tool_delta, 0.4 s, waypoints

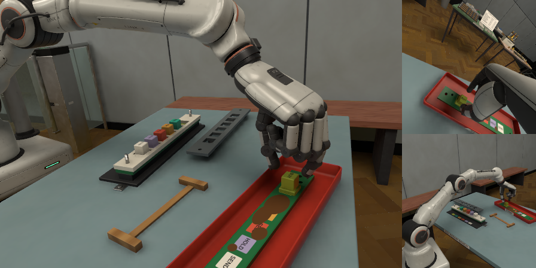R 142 263 474, 0 100 -1, 79 0 -61, 23, tips 21 36 177, 22 98 178, 9 61 105, -14 57 94, -31 56 84. Base. Camera 1182, -3 37 93, 100 9 0

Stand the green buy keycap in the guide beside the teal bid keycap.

R501502519500500500496t500505500i499496500m500500500r500500499l500500499 B500500500
